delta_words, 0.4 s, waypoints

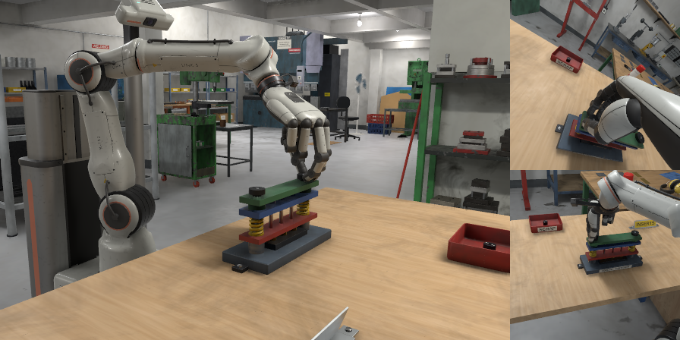R 114 188 980, 3 100 -2, 67 -3 -74, 12, tips 34 50 174, 34 82 176, 7 85 177, -14 61 80, -31 59 73. Base. Camera 1202, 0 19 98, 100 -1 0

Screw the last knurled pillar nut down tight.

R left 3 down 2 near 3 cw 18 tipleft 1 close 12t494536483i496480491m501479490r500500500l501500500 B500500500
